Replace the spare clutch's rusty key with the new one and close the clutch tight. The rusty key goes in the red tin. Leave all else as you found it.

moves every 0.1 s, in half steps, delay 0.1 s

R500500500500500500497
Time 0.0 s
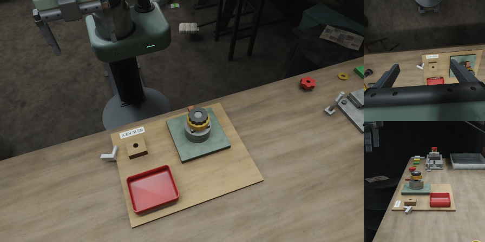C554 R447591366500600500594500534110e434523455

R512502497500514500500
R529504492500536500494
R546514486500560500500
R557524481500580500494
R566532480500588500500
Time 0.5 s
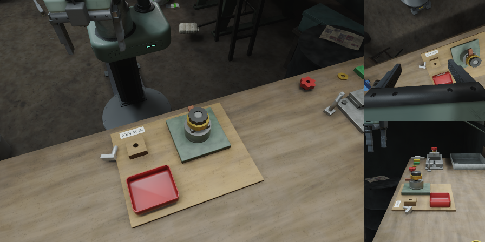C554 R454593363500600500600500500095e436524452

R569534479500590500494
R569536479500592500500
R569540479500594500495
R566536482499588498500
R558532483497580499494
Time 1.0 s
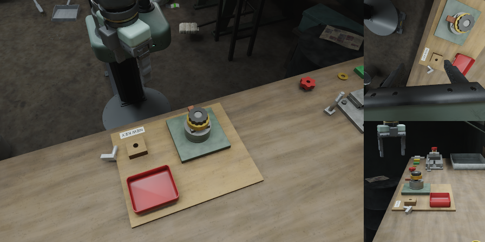C554 R474603358500600501563501423084e445528443

R560534483498582501500
R566540480500590500494
R571542478500594500500
R571542478499598498494
R574544479499598498500
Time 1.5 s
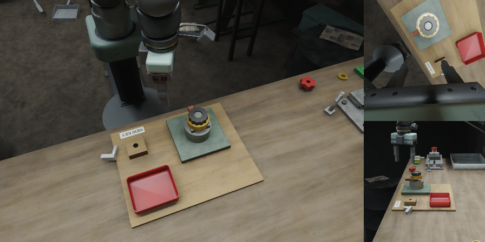C554 R492614352500600501483500401066e457535434

R572546480500596500497
R562546482500584500500
R548540485498566501500
R529526492498540501500
R512512497
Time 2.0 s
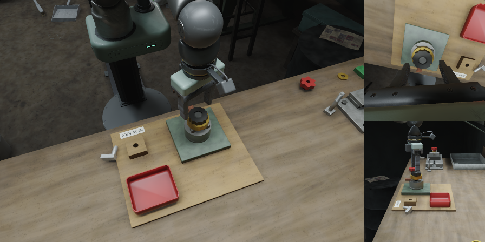C554 R508626347499600500420500441063e472546428

R499502498499502498500
hold
R500500500500500500500
R500506500
R498518501
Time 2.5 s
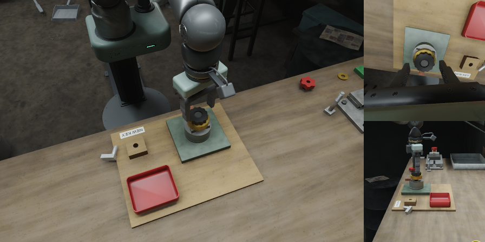C554 R509626347500600500418500443063e473547427

R498526501
R501528502
R500520500
R500508500
hold
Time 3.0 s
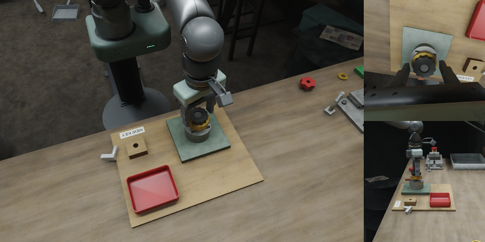C554 R509632347500600500418500443063e474548427

R500500500500500500460
R500500500500500500460
R500500500500500500460
R500500500500500500490
R500500500500500500490
R500500500500472500490
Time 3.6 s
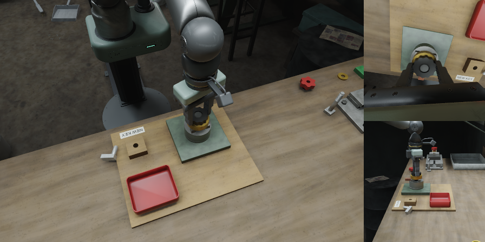C554 R509633347500600500418500443047e474548427

R500500500500430500500
R500500500500404500500
R500498500500398500500
R500498500500398500500
R500498500500396500500
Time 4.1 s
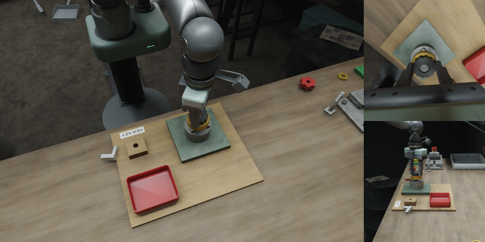C554 R509632347500600500479500402047e470547425

R500498500500396500500
R500498500500398500500
R500498500500398500500
R500498500500396500500
R500498500500396500500
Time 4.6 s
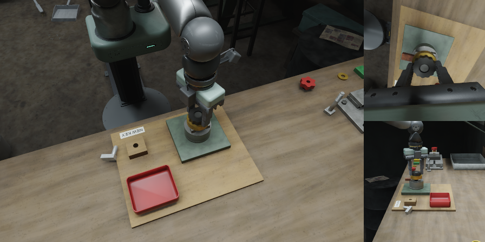C554 R509632347500600500571500429047e465547421

R500498500500398500500
R500498500500396500500
R500498500500396500500e473502483
R500498500500398500500
R500496500500398500500
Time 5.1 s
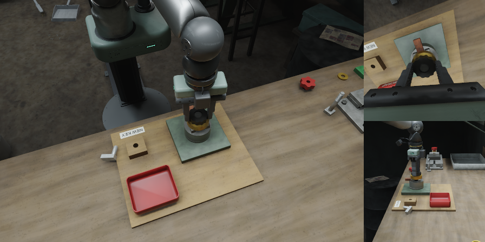C554 R509632347500600500598500521047e459547418

R500496500500396500500
R500496500500396500500
R500496500500398500500
R500496500500398500500
R500496500500398500500
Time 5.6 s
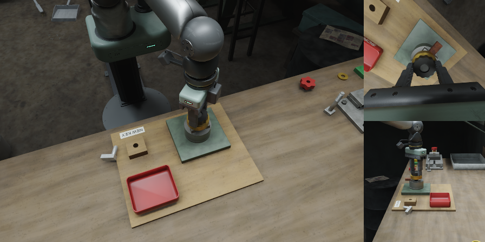C554 R509632347500600500536500593047e453548414

R500496500500396500500
R500496500500396500500
R500496500500396500500
R500496500500398500500
R500496500500398500500e477514482
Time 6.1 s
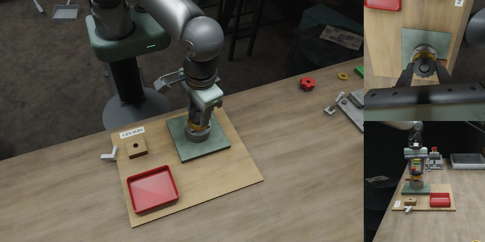C554 R509632347500600500441500580047e448551410

R500496500500396500500
R500494500500396500500
R500494500500398500500
R500494500500398500500
R500494500500396500500
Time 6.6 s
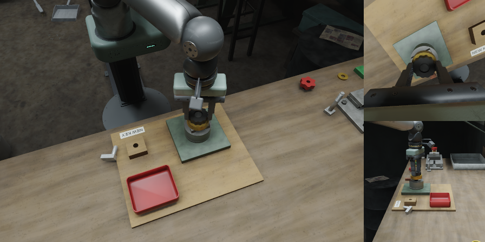C554 R509632347500600500400500494047e442555405

R500494500500398500500
R500494500500426500500
R500494500500468500500
R500494500500492500500
hold
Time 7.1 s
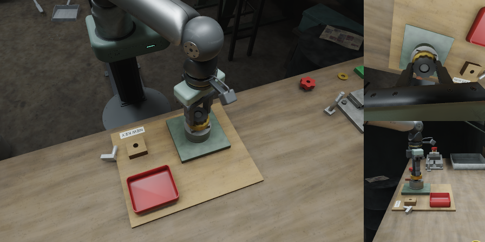C554 R509632347500600500424500435047e438558402

R500494500500500500513
hold
hold
hold
hold
R498502501500530500500
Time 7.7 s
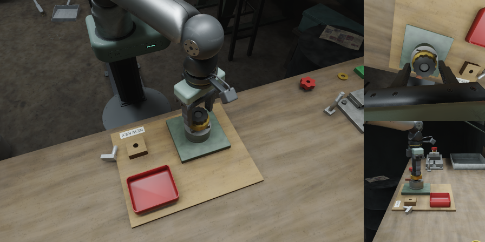C554 R509631347500600500424500435060e439558402

R498502501500574500500e508492508
R500502500500600500500
R500502500500608500500
R503500501500608500500
R500500500500608500500
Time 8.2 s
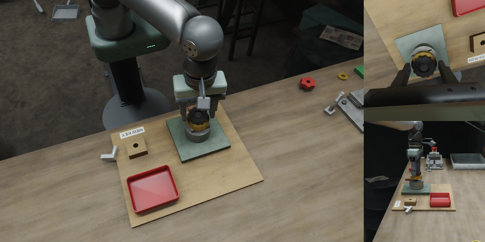C554 R509632347500600500400500498060e441555405

R500502500500608500500
R500502500500608500500
R500500500500608500500
R500500500500608500500
R500500500500608500500
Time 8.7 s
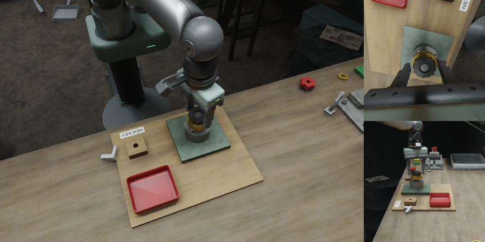C554 R509632347500600500448500586060e448551410

R500500500500608500500
R500498500500608500500e516494511
R500500500502608499500
R500500500502608499500
R501500502500608500500
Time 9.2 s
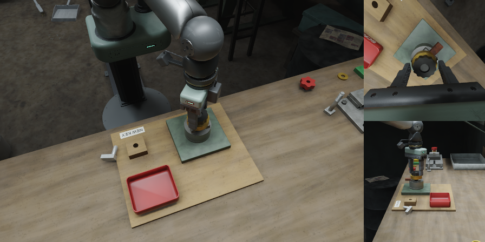C554 R509632347500600500549500587060e453549414

R500500500500608500500
R500500500500608500500
R500500500500608500500
R500500500500608500500
R500500500500608500500
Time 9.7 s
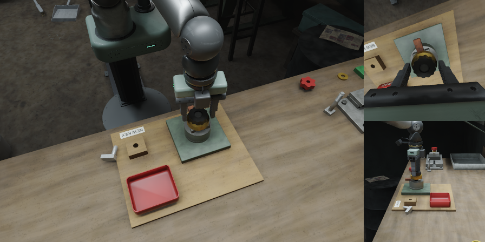C554 R509632347500600500600500501060e459547418

R500500500500608500500
R500500500500608500500
R500500500500608500500
R500500500500608500500
R500500500500608500500
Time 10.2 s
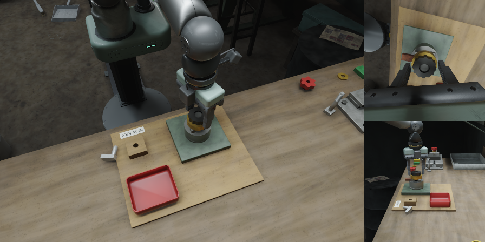C554 R509632347500600500551500414060e466547422

R500500500500608500500
R500500500500608500500
R500500500500608500500e517502508
R500500500500608500500
R500500500500578500500
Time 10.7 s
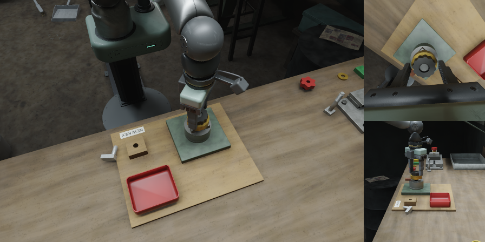C554 R509632347500600500451500413060e471547425

R503502501500534500500
R500500500
R500500500500500500460
R500500500500498500460
R500500500500498500460
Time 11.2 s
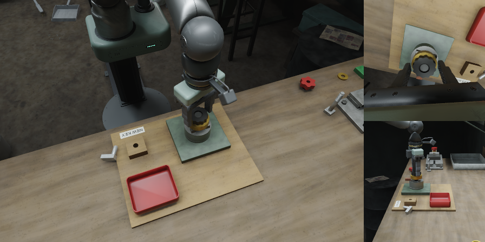C554 R509632347500600500423500436046e473548426

R500500500500500500490
R500500500500500500490
R500500500500470500490
R500500500500426500500
R500500500500400500500
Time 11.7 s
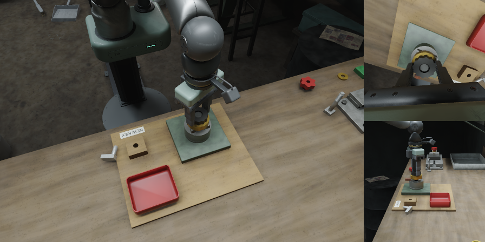C554 R509632347500600500436500423047e473548426

R500500500500392500500
R500500500500392500500
R500498500500392500500
R500498500500392500500
R500498500500392500500
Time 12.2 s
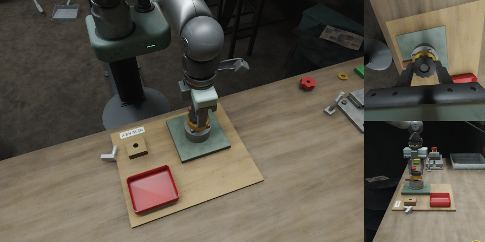C554 R509632347500600500533500406047e467547423

R500498500500390500500
R500498500500392500500
R500498500500392500500
R500498500500392500500
R500498500500392500500
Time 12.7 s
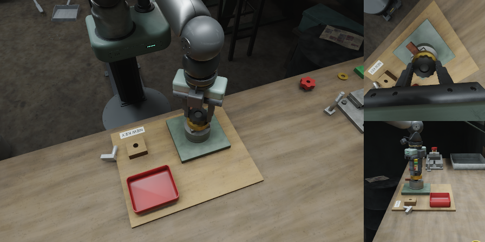C554 R509632347500600500598500482047e461547419

R500498500500392500500e473504483
R500498500500392500500
R500498500500392500500
R500496500500392500500
R500496500500392500500
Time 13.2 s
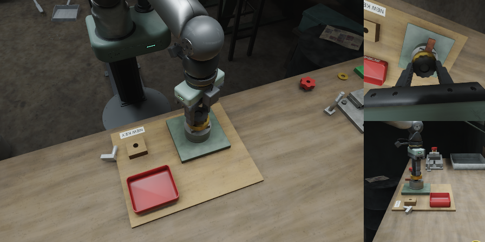C554 R509632347500600500565500576047e455548415

R500496500500392500500
R500496500500392500500
R500496500500392500500
R500496500500390500500
R500496500500392500500
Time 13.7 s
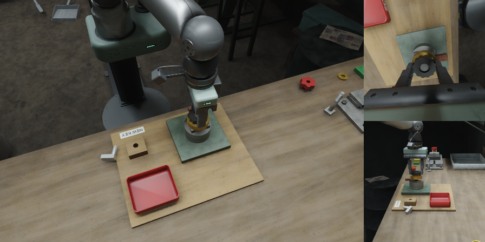C554 R509632347500600500466500594047e449550411

R500496500500392500500e476514480
R500496500500392500500
R500496500500392500500
R500496500500392500500
R500496500500392500500
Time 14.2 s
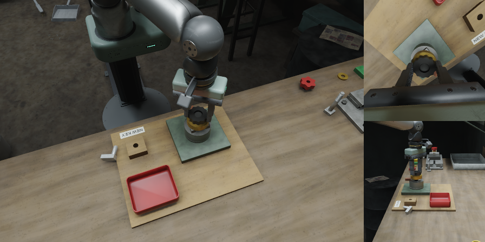C554 R509632347500600500402500518047e443554406

R500494500500392500500
R500494500500392500500
R500494500500420500500
R500494500500466500500
hold
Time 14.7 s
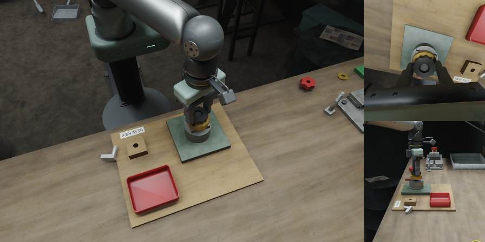C554 R509632347500600500423500436047e439558402

hold
R500494500500500500513
hold
hold
hold
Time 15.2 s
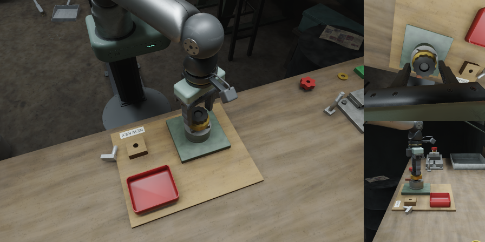C554 R509631347500600500424500435060e439558402

R498502501500512500500
R498502501500552500500
R500502500500590500500e511490510
R501502502500604500500
R500502500500608500500
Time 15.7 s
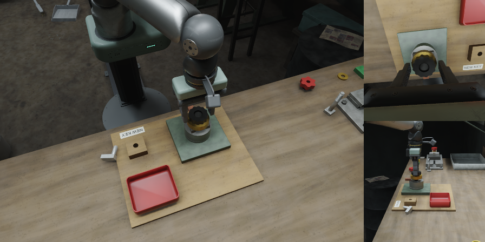C554 R509631347500600500403500477060e440556404

R500500500500608500500
R500502500500608500500
R500502500500608500500
R501500502500608500500
R500500500500608500500
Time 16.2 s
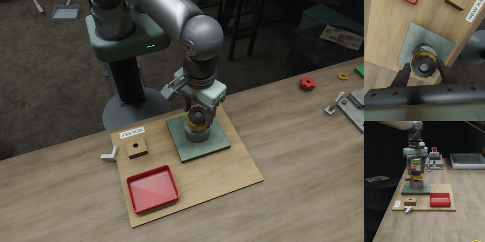C554 R509632347500600500432500573060e446552409

R500500500500608500500
R500500500500608500500
R500500500500608500500
R500500500502608499500
R500500500502608499500e517496510
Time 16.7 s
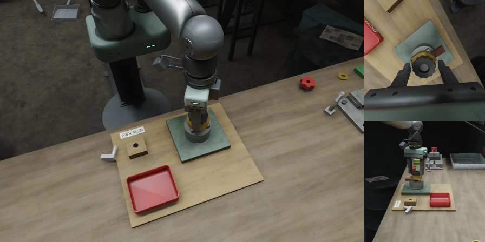C554 R509632347500600500529500596060e452549413

R500500500500608500500
R500500500500608500500
R500500500500608500500
R500500500501608502500
R500500500500608500500
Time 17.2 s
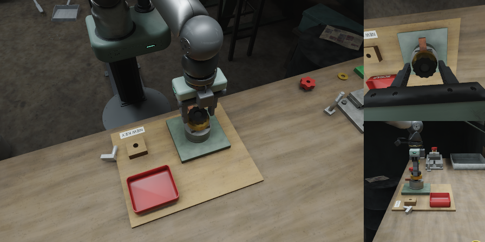C554 R509632347500600500598500522060e457547417

R500500500500608500500
R500498500500608500500
R502500499500608500500
R500500500500608500500
R500500500500608500500e515500509
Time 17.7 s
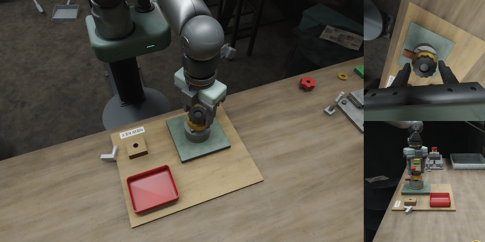C554 R509632347500600500568500427060e464547421

R500500500500606500500
R500500500500608500500
R503500501500608500500
R500500500500608500500
R498500501500608500500
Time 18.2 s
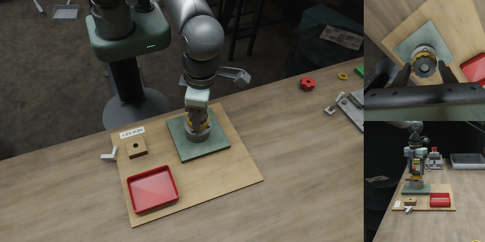C554 R509632347500600500471500404060e469547424

R500500500500598500500
R500500500500558500500
hold
hold
R500500500500498500460
